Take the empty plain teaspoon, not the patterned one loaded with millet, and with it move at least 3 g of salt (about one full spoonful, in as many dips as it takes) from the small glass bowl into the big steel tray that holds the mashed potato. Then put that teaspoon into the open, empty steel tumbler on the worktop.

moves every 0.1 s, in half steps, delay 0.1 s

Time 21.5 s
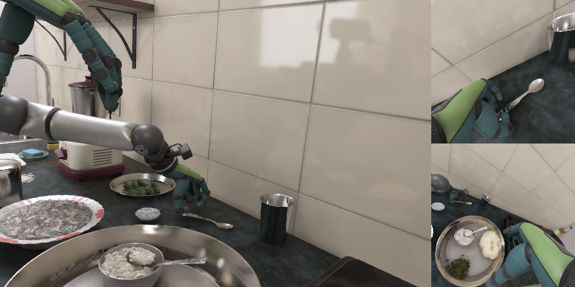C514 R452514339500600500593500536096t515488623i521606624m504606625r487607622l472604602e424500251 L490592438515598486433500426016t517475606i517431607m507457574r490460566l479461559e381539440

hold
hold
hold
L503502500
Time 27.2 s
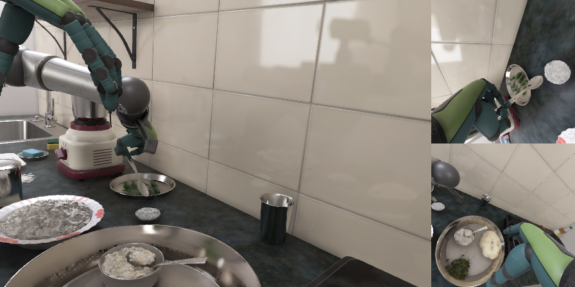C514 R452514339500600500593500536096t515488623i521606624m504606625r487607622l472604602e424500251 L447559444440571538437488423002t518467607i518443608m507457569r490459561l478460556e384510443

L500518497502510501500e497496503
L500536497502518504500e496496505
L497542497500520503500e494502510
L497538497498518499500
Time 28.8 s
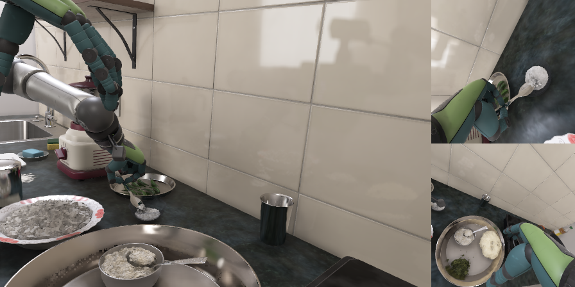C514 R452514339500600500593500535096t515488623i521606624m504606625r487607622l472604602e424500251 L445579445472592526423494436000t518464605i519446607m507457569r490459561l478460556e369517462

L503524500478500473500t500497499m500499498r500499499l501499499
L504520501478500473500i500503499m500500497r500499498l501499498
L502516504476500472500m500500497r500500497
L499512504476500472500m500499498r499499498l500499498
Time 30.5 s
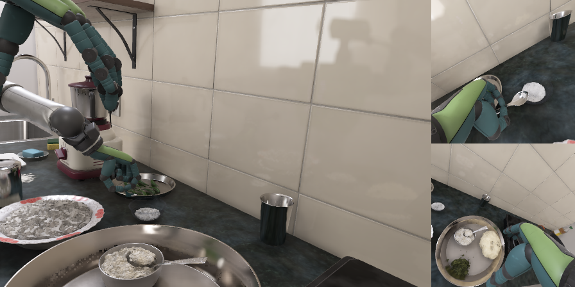C514 R452514339500600500593500535096t515488623i521606624m504606625r487607622l472604602e424500251 L446585445520597485423506436000t518463606i519447607m507455562r490457556l478459551e342529478

L544490498
L566486496504502501500e556490474
L581486498506502502500
L586494497
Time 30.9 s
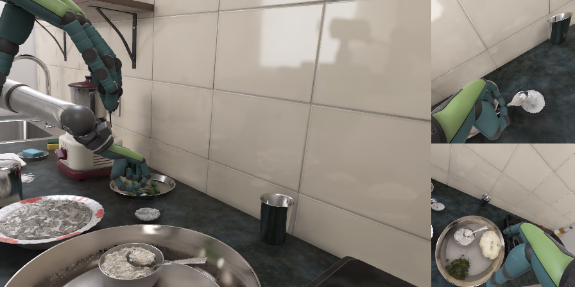C514 R452514339500600500593500535096t515488623i521606624m504606625r487607622l472604602e424500251 L454583445519597487423506437000t518463606i519447607m507455562r490457556l478459551e350528474

L589500497504502501500t501494497i501506497
L589506497506502502500t500493496
L589508497506502502500t500492496i501507496e575498433
L586510497504500501500t500491495i501508495e571498429
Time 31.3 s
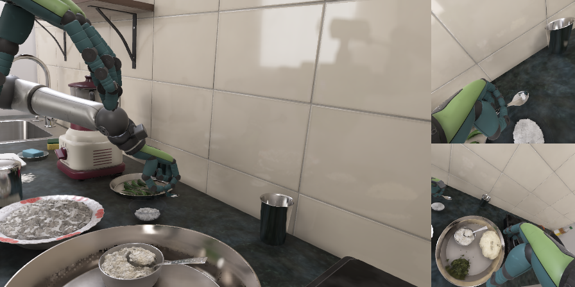C514 R452514339500600499593500535096t515488623i521606624m504606625r487607622l472604602e424500251 L474583444516598489422506438000t518463606i520447608m507455562r490457556l478459551e366528463

L581514498504500501500t501490494i502509494
L561532497
L538548498
L520548501501500498500
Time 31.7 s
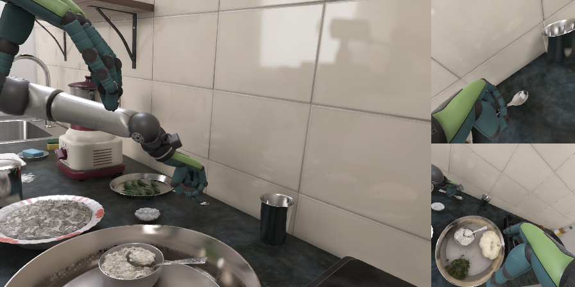C514 R452514339500600500593500535096t515488623i521606624m504606625r487607622l472604602e424500251 L490586443514599492421506439000t518462606i519447608m507455562r490457556l478459551e380529447

L509536502
L503518503t501492495i502508495r500499499
Lt501495497i501505497
Lt501496498i501504498
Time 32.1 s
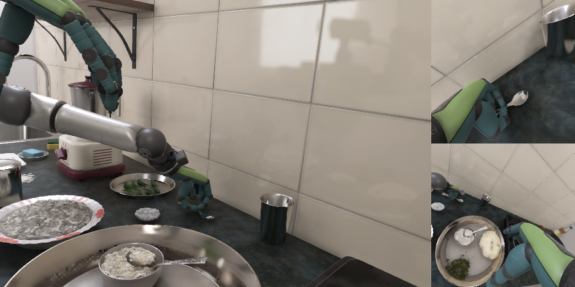C514 R452514339500600500593500536096t515488623i521606624m504606625r487607622l472604602e424500251 L493594444514599492421507439000t518462606i519447608m507455562r490457556l478459551e382533441

Lt500496498
hold
hold
L500502500t500498499i500502499
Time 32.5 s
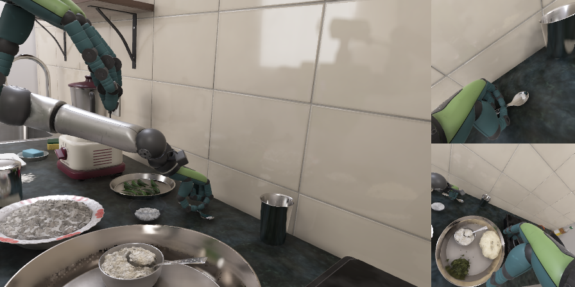C514 R452514339500600500593500536096t515488623i521606624m504606625r487607622l472604602e424500251 L493594444515599492421507439000t518463606i520447608m507455562r490457556l478459551e382533441

L500504500t500499500i499500500
L500506500t500501500i500499500
L500508500t500502500i500498500
Lt500503500i500497500
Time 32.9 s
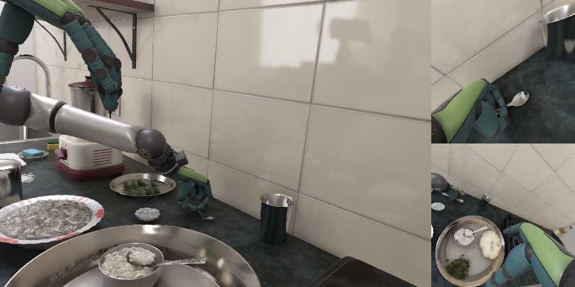C514 R452514339500600500593500535096t515488623i521606624m504606625r487607622l472604602e424500251 L493594444515599492421507439000t518463606i519447608m507455562r490457556l478459551e382534441

Lt500504501i500497500
Lt500508501i499489500m500501504r500502504l501501503
Lt499510500i498486500m500501506r500501503
Lt499510501m500500506r500502507l501502504
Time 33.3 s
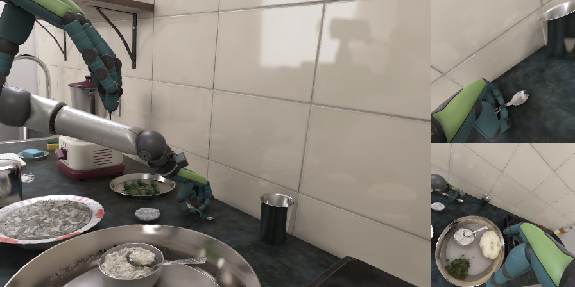C514 R452514339500600500593500535096t515488623i521606624m504606625r487607622l472604602e424500251 L493595444515599492421507439004t518468606i519441608m507456563r490457557l478459552e382534440

Lt499510502i499495500m499500506r500501504l500501504
L497500500t499507501m499500506r500500504l500501504
L489494509497506500500r500500502l500500504
L482490521496512502500r500500502l501500502
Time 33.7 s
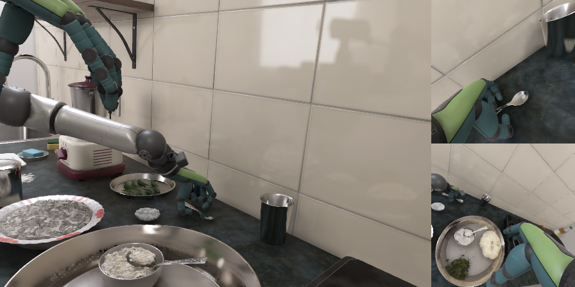C514 R452514339500600500593500536096t515488623i521606624m504606625r487607622l472604602e424500251 L493595444515599492421507439020t517479607i517431608m506456572r490459563l478461557e382534441

L476492535493516502500t500498500
L473498535490520502500t501495500r500501501
L472500536490520502500r500501501
L476500532493516502500r500501501
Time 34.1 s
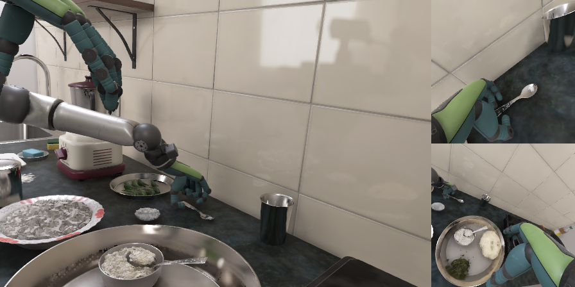C514 R452514339500600500593500536096t515488623i521606624m504606625r487607622l472604602e424500251 L488594450512598486415503448020t517479607i517431608m506456574r490459565l479461559e377534449

L486500517496510502500t500498500e489496517
hold
hold
hold
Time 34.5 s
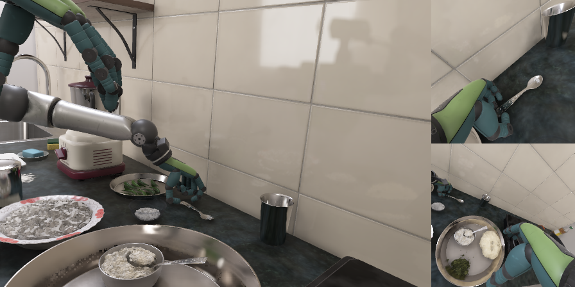C514 R452514339500600500593500535096t515488623i521606624m504606625r487607622l472604602e424500251 L485594454509598482411500455017t517475607i517431608m506456574r490460566l479461559e373534453

L500502503
L500504503
L500508503
L502510501
L500510500
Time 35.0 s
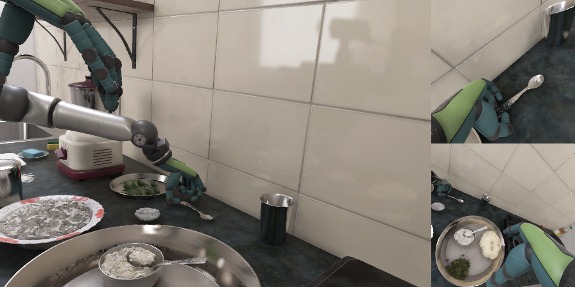C514 R452514339500600500593500536096t515488623i521606624m504606625r487607622l472604602e424500251 L484595454509598482411500455016t517475607i517431608m506456574r490460566l479461559e374534453

L500510500
L500500500
hold
Lt500501500
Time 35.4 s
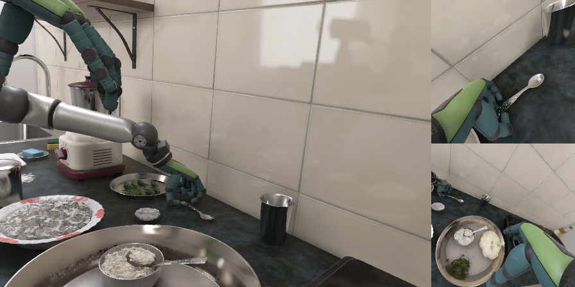C514 R452514339500600500593500535096t515488623i521606624m504606625r487607622l472604602e424500251 L485595454509598481411500455016t517475606i517431608m506456574r490460566l479461559e374535452

hold
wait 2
Lt500497500i500503500
Lt500495500i500505500
hold
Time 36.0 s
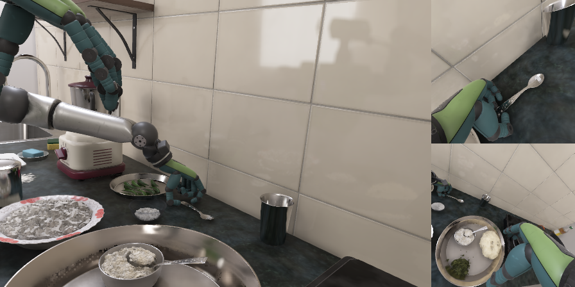C514 R452514339500600500593500535096t515488623i521606624m504606625r487607622l472604602e424500251 L485595454509598482411500455015t517474606i517432608m506456574r490460566l479461559e374535453

Li500505500
Lt500498500i500505500
Li501505500
Lt501498500i501505500
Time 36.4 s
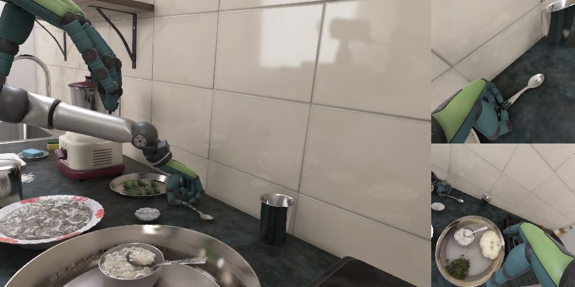C514 R452514339500600500593500535096t515488623i521606624m504606625r487607622l472604602e424500251 L485595454509598482411500455008t517470606i518438608m506456574r490460566l479461559e374535453

Lt501497500i501505500
Lt500496500i500505500
Lt500500499i500501499
Lt500498498i501503497m500500499r500500499l500500499
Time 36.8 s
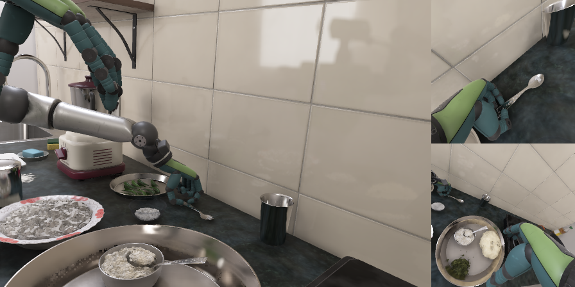C514 R452514339500600500593500535096t515488623i521606624m504606625r487607622l472604602e424500251 L485595454509598482411500455004t518468607i518442609m506456574r490460566l479461559e374535453

Lm500500497r500500497l500500498
L500502500t500496499i500503499l500500497
Lt500497499i500504499m500500497r500500497
L500504500m500500497l500499498
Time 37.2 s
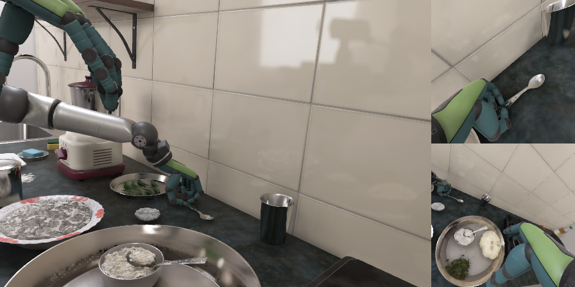C514 R452514339500600500593500535096t515488623i521606624m504606625r487607622l472604602e424500251 L485595454509598482411500455003t518467606i519442607m506456571r490460563l479461557e374535453

L500504500m500500497r500499498
Ll500499498
hold
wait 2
Le502488501
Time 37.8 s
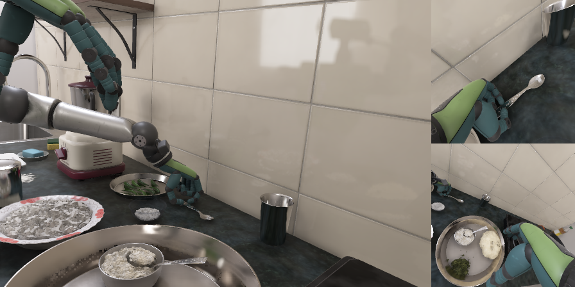C514 R452514339500600500593500536096t515488623i521606624m504606625r487607622l472604602e424500251 L485595454509598482411500455003t518467606i518442608m506456568r490459561l478460554e374535453

Le505476504
Le506472502
Le507474501
Le506474500
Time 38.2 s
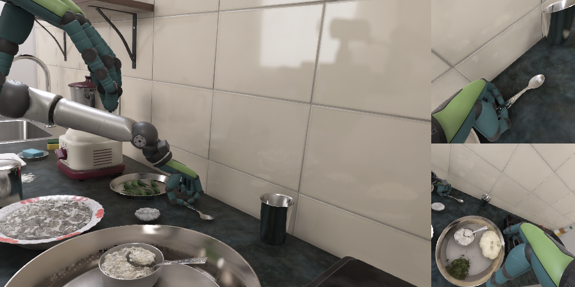C514 R452514339500600500593500535096t515488623i521606624m504606625r487607622l472604602e424500251 L485595454509598482411500455003t518467606i518442608m506456568r490459561l478460554e375530453

Le507474498
hold
hold
hold
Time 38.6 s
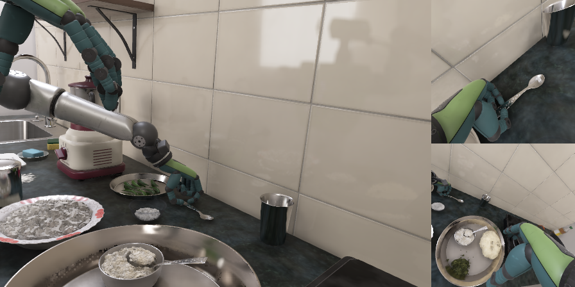C514 R452514339500600500593500535096t515488623i521606624m504606625r487607622l472604602e424500251 L485595454509598482411500455003t518467606i518442608m506456568r490459561l478460554e376526453

Le504488498
Le508476494
Le509472492
Le511474491
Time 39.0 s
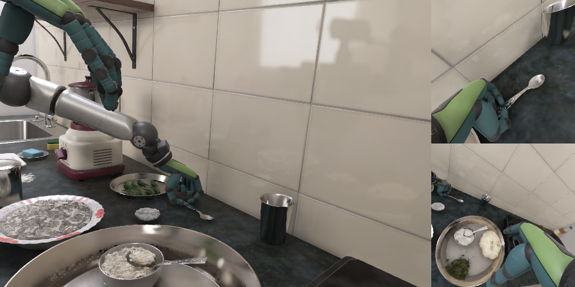C514 R452514339500600500593500536096t515488623i521606624m504606625r487607622l472604602e424500251 L485595454509598481411500455003t518467606i518442608m506456568r490459561l478460554e377523452

Le512474489
Le510474488
Le512476486
L499502502e510480488
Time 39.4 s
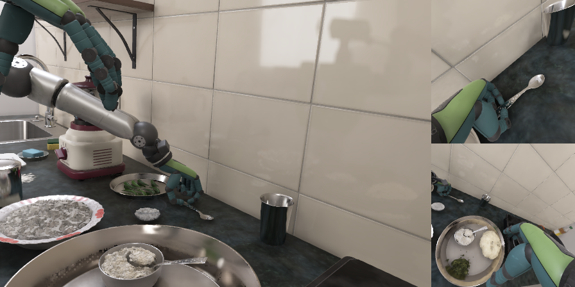C514 R452514339500600500593500535096t515488623i521606624m504606625r487607622l472604602e424500251 L485595454509598481411500455003t518467606i518442608m506456568r490459561l478460554e379517450

L499502502500500500500e506488492
Le503496497
hold
hold
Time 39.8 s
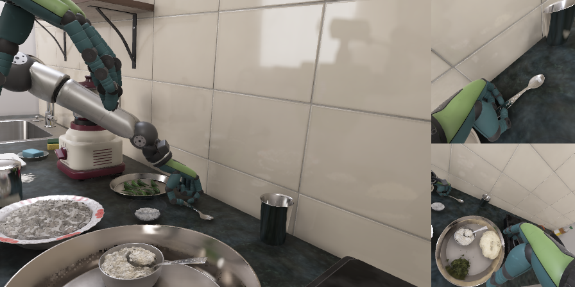C514 R452514339500600500593500535096t515488623i521606624m504606625r487607622l472604602e424500251 L485595454509598481411500455003t518467606i518442608m506456568r490459561l478460554e380514448

L500490500r500499499
L499474502r500499500l501500501e491490513
L490458502m500500501e479480527
L477450502e470468538
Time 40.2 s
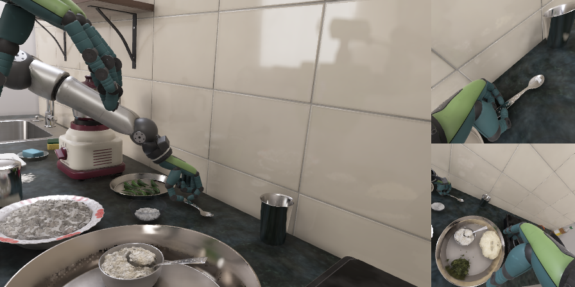C514 R452514339500600500593500536096t515488623i521606624m504606625r487607622l472604602e424500251 L484592454509598482411500455003t518467607i518442608m506456568r490458560l479460554e380513449

L459444502502498504500r500501501e457458547
L440444499506494508500t500496498i501505498e446458554
L427450496510490513500e450452544
L420458492516486519500e457454532
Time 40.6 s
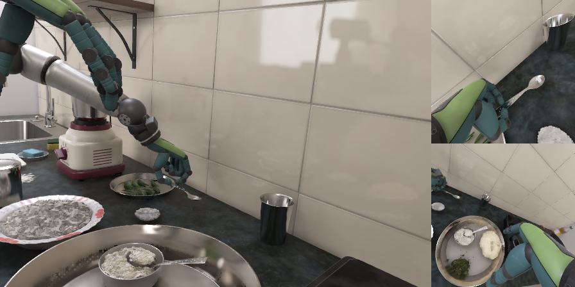C514 R452514339500600500593500536096t515488623i521606624m504606625r487607622l472604602e424500251 L474580455506599485412498452002t518467607i518442608m506456568r491459561l479460555e371505459

L418466488519484524500e468460520
L417470487519484524500
L419470484519484527500
L424472485519482527500e491474498
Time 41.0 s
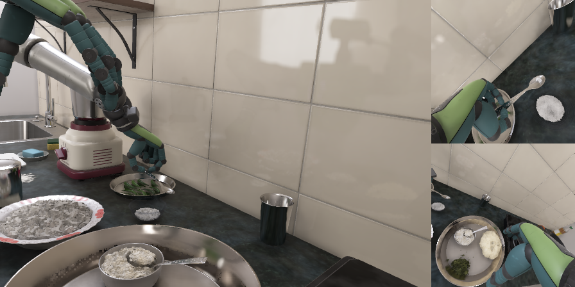C514 R452514339500600500593500536096t515488623i521606624m504606625r487607622l472604602e424500251 L456573453492600499419493441002t518467607i519442608m506456568r491459561l479460555e363495465

L431474483519484527500e500480494
L445476485519486527500
L473478485521492528500
L499478486522498529500
